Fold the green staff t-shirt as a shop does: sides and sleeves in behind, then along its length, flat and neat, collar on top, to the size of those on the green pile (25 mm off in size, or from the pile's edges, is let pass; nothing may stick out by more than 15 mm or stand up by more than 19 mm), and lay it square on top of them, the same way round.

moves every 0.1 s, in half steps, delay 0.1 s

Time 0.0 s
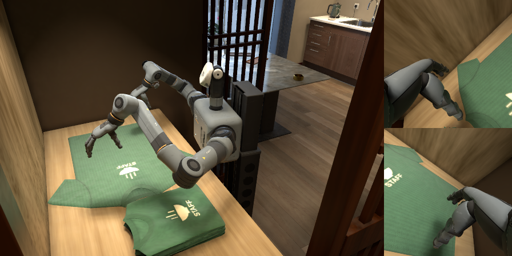C530 R421683624500600500403500474096t517487622i529606624m506607625r482607621e485682694 L408667499500600500596500527096t517513622i529394623m506393625r482393621e493665456

hold
R500496500 L500496500
R500486500e500488500 L500486500e500488500
R500474500e500474500 L500474500e501474499
R500462500e500462500 L501464499e501462499
R503454500e500454500 L503454500e500456500
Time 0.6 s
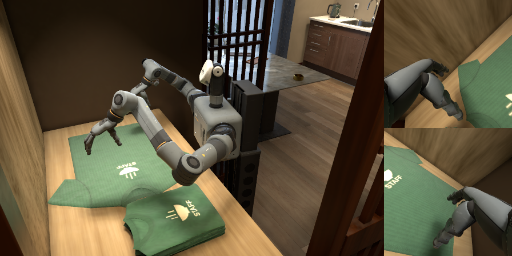C530 R421679624500600500403500474096t517487622i529606624m506607625r482607621e485679694 L408663499500600500596500527096t517513622i529394623m506393625r482393621e493662456

R500444500e497448500 L500444500e497450503
R500450500e497452500 L500450500e497454503
R500460500e500462500 L500460500e499462501
R500466500e500466500 L500466500e500466500
R500470500e500468500 L500470500e501468499
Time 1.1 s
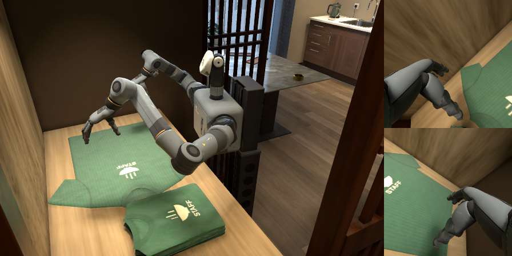C530 R421666624500600499403500474096t517487622i529606624m506607625r482607621e485665694 L408650499500600499596500527096t517513622i529394623m506393625r482393621e493648456

R500468500e500468500 L500468500e501466499
R501464499e500464500 L500462500e500464500
R501462499e500462500 L500462500e500464500
R500462500e500462500 L500464500e500464500
R500464500e500466500 L500466500e501464499
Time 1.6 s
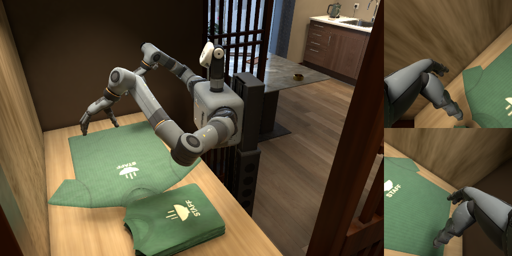C530 R422657624500600500403500474096t517487622i529606624m506607625r482607621e485657694 L408641499500600499596500527096t517513622i529394623m506393625r482393621e493640456

R500462500e500462500 L500460500e500462500
R500464500e500464500 L500462500e500464500
R500464500e500464500 L501464501e500464500
R500464500e500464500 L501466501e501464499
R500468500e503466500 L501470499e503464497
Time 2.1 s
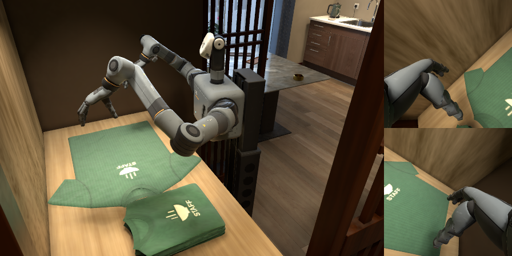C530 R421646624500600499403500474096t517487622i529606623m506607625r482607621e485645694 L408630499500600499596500527096t517513622i529394623m506393625r482393621e493628456

R500482500e504478501 L501480499e504474496
R500494500
hold
hold
R500498500
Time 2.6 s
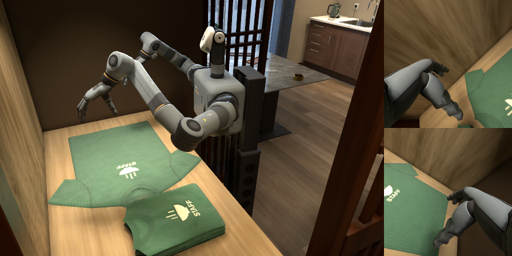C530 R421644624500600499403500474096t517487622i529606623m506607625r482607621e485642694 L408628499500600499596500527096t517513622i529394623m506393625r482393621e493625456

L500498500
B500500501
B499500506
B499500514
B498500524
L501500496 B497500533
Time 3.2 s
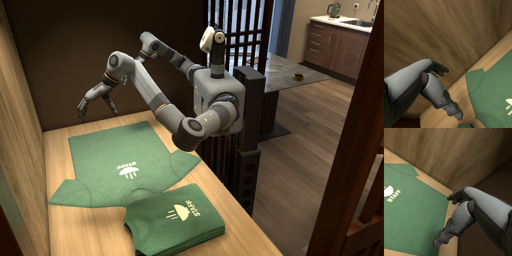C530 R420644622500600499404500472096t517487622i529606623m506607625r482607621e482642692 L410627496500600499596500529096t517513622i529394623m506393625r482393621e498625455

R501498496 B496500541
B496500547
B496500554
L501498499 B495500560
B494500566
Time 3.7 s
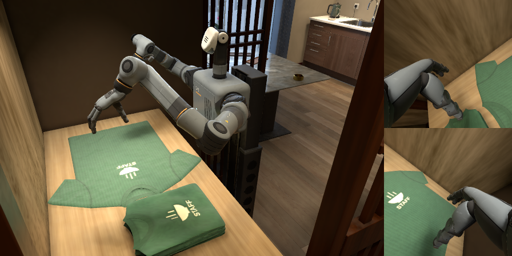C530 R416643601500600500410500455096t517487622i529606623m506607625r482607621e463642680 L428628476500600499589500545096t517513622i529394623m506393625r482393621e524625450

R501500499 B494500571
B493499575
L503500500 B493499579
R501498499 L503500500 B493499581
B493499582
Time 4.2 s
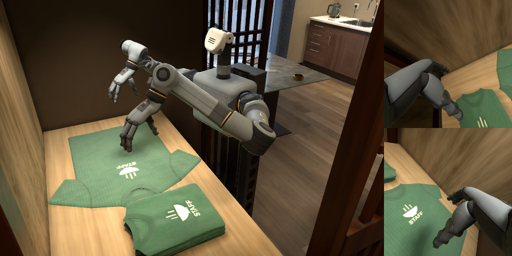C530 R418644567501600500426500432096t517487622i529606623m506607625r482607621e440641656 L464628450500600500573500568096t517513622i529394623m506393625r482393621e563625452

R500500500 B492499583
B493499583
B493499580
B493499577
B493499574
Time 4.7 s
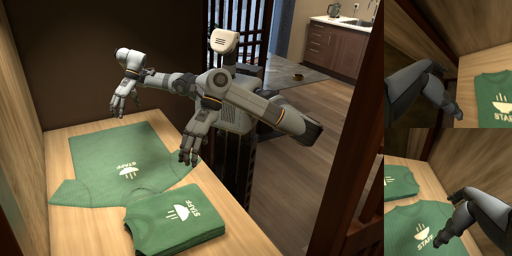C530 R430644532501600500450500413096t517487622i529606623m506607625r482607621e424641624 L509628435500600500549500587096t517513622i529394623m506393625r482393621e603625467

B494499570
B495499565
R499500501 B495499559
L497500500 B495499552
B496500545
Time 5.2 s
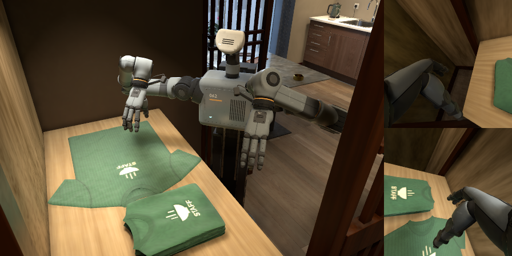C530 R447644508501600500473500404096t517487622i529606623m506607625r482607621e418642597 L548628433500600500526500597096t517513622i529394623m506393625r482393621e630625487

L497498503 B497500537
R499500501 B498500530
B498500522
R497500500 B499500513
R497500503 L497500500 B500500505
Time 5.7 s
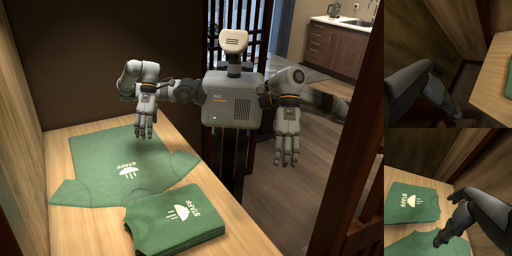C530 R457644498500600500485500401096t517487622i529606623m506607625r482607621e418642584 L566628436500600500514500599096t517513622i529394623m506393625r482393621e640625497

hold
hold
hold
hold
hold
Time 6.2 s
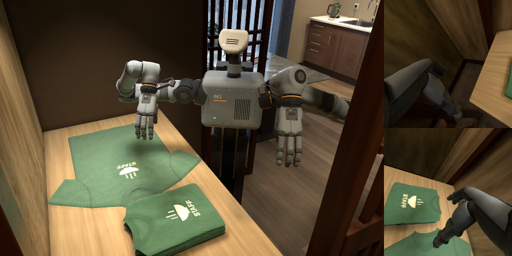C530 R457644498501600500486500401096t517487622i529606623m506607625r482607621e418642584 L566628436501600500514500599096t517513622i529394623m506393625r482393621e640625497

B496500500
B486500500
B472500500
B459500499
B449500498
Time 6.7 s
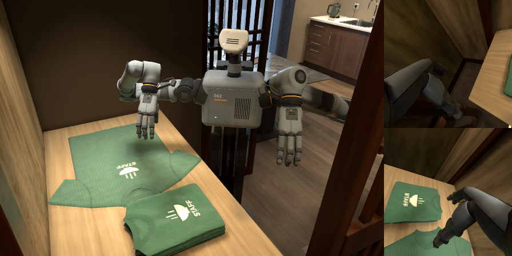C530 R458644504501600501486501401096t517487622i529606623m506607625r482607621e420642595 L568629442501600501513499599096t517513622i529394623m506393625r482393621e642625508

B442500497
B439500497
B439500498
B443500499
B451500499
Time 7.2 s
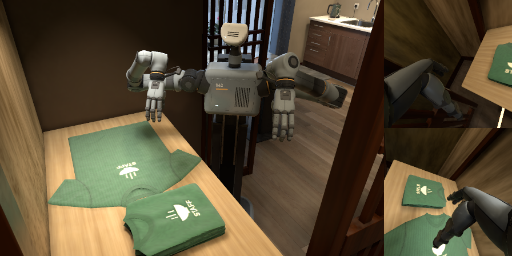C530 R462643538501600500485500401096t517487622i529606623m506607625r482607621e424642627 L572627476501600500514500599096t517513622i529394623m506393625r482393621e646625539

B460500499
B472500500
B485500500
B496500495
B501500481
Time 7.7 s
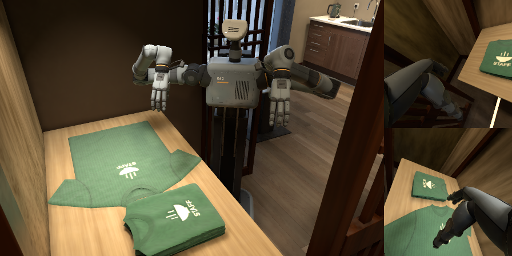C530 R465643555500600500485500401096t517487622i529606623m506607625r482607621e426642641 L574627493500600499514501599096t517513622i529394623m506393625r482393621e647625552

L497504492 B501500463
R497500503 B500500447
R495498511 L493494510 B500500439
B500500439
R499500501 B500500446
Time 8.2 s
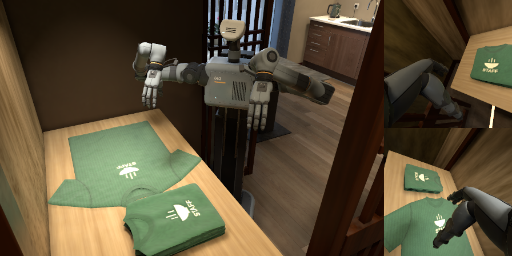C530 R451643571501600500468500405096t517487622i529606623m506607625r482607621e428643665 L547627490500600500531500595096t517513622i529394623m506393625r482393621e628625536

B499500460
B500500479
R506498497 L507500498
R506498497 B500500501
B499500500
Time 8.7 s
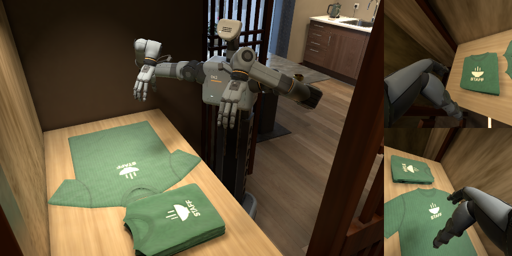C530 R444644582501600500459500409096t517487622i529606623m506607625r482607621e431642675 L532627492501600500541500591096t517513622i529394623m506393625r482393621e619625530

R500500500 B500500496
B500500493
B500500491
L500500500 B500500490
B500500489
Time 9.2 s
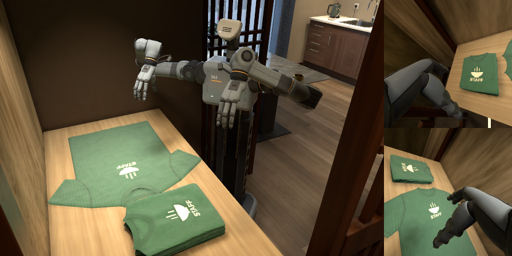C530 R443644584501600500457500410096t517487622i529606623m506607625r482607621e431642678 L529627492500600500542500591096t517513622i529394623m506393625r482393621e617625529

B500500488
B500500487
B500500486
B500500485
B500500485
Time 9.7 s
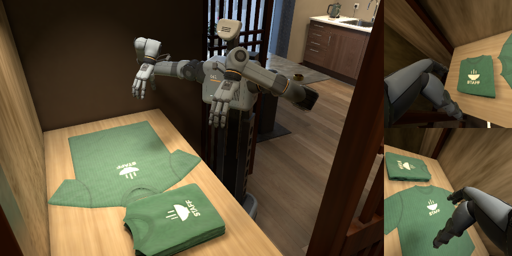C530 R440644589501600500453500412096t517487622i529606623m506607625r482607621e433642684 L522627494500600500546500589096t517513622i529394623m506393625r482393621e611625526

B500500484
B500500484
B500500483
B500500482
B500500482
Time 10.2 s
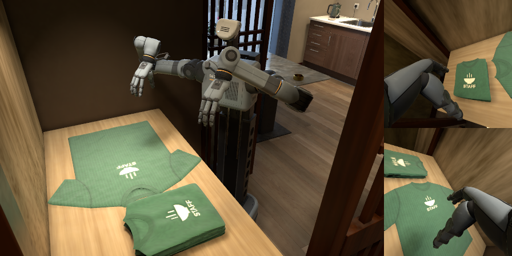C530 R437644596501600500448500415096t517487622i529606623m506607625r482607621e436642692 L513627496500600500552500586096t517513622i529394623m506393625r482393621e604625523

B500500482
B500500483
B500500483
B500500483
B500500484
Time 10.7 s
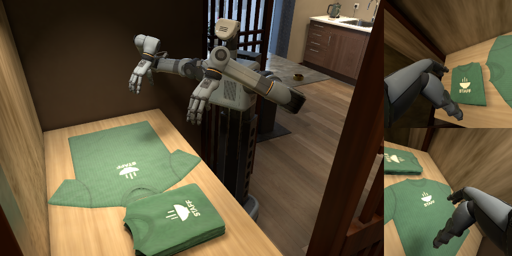C530 R435644605501600500442500419096t517487622i529606623m506607625r482607621e440642700 L504627499500600500558500582096t517513622i529394623m506393625r482393621e596625520

B500500484
B500500485
B500500486
B500500487
B500500488
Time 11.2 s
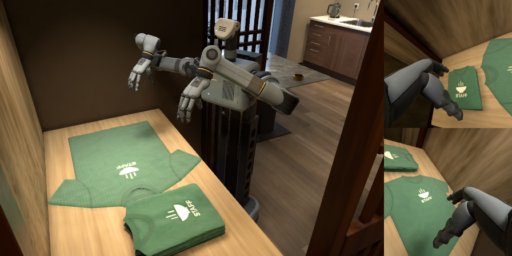C530 R433644612501600500437500422096t517487622i529606623m506607625r482607621e443642706 L495627503500600500562500578096t517513622i529394623m506393625r482393621e589625518

B500500489
B500500490
B500500491
B500500493
B500500494
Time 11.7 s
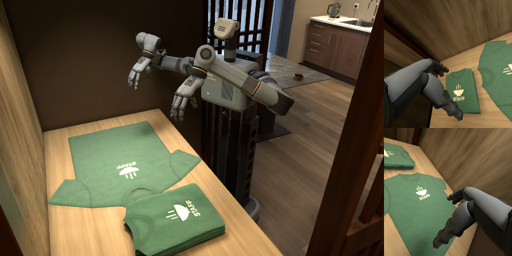C530 R432644616501600500435500424096t517487622i529606623m506607625r482607621e445642710 L490627505500600500565500576096t517513622i529394623m506393625r482393621e585625517

B500500496
B500500497
hold
hold
hold
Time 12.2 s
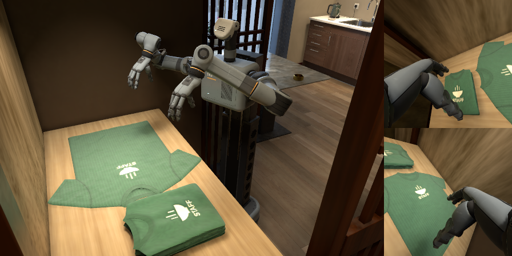C530 R431644618501600500433500425096t517487622i529606623m506607625r482607621e446642711 L488627506500600500566500575096t517513622i529394623m506393625r482393621e583625516

hold
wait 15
B500500505
B500500514
B501500526
L503500497 B501500538
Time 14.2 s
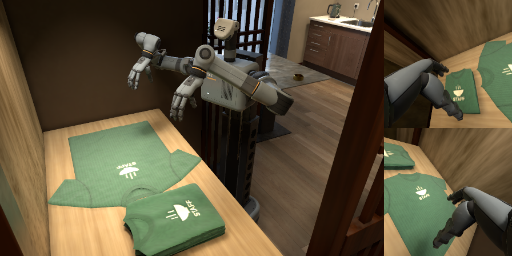C530 R432644614501600500436500423096t517487622i529606623m506607625r482607621e444642707 L493627504501600499563500577096t517513622i529394623m506393625r482393621e588625517

R503500494 L504500496 B502500547
B502500555
L504500498 B502500561
B502500569
R501498501 B502500574
